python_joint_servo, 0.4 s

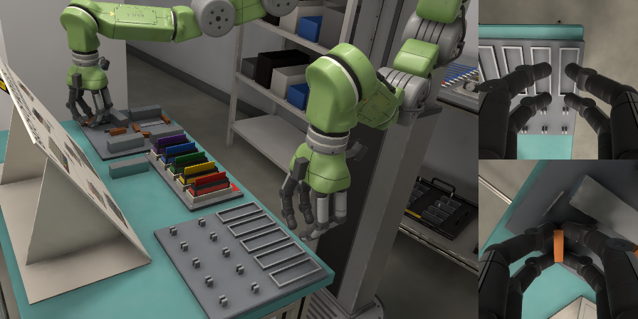R joints 12 27 32 35 142 115 -2, 616 -316 24, 0 0 -100, -67 75 0, 5, tips 18 -10 146, 18 11 146, -18 10 146, -18 -10 146. L joints 19 -15 61 70 112 158 1, 453 327 96, 0 0 -100, 2 100 0, 13, tips 19 14 146, 18 -15 146, -18 -15 146, -18 15 146. Torso joints 791. Base. Camera 890 718 542, -51 -70 -51, -84 54 10
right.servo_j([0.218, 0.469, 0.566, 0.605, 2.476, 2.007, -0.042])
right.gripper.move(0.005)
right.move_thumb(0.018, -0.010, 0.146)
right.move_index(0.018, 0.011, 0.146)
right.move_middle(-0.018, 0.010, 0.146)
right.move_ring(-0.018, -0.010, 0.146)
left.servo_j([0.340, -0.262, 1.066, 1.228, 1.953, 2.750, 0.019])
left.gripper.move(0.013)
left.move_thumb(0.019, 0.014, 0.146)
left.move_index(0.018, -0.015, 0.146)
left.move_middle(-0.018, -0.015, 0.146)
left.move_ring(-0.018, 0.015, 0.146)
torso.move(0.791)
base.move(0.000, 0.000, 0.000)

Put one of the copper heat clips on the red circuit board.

right.servo_j([0.174, 0.366, 0.751, 0.659, 2.354, 2.216, -0.069])
right.gripper.move(0.000)
right.move_thumb(0.018, 0.021, 0.127)
right.move_index(0.018, -0.033, 0.114)
right.move_middle(-0.018, -0.031, 0.116)
right.move_ring(-0.018, 0.031, 0.116)
left.servo_j([0.341, -0.264, 1.068, 1.230, 1.954, 2.750, 0.017])
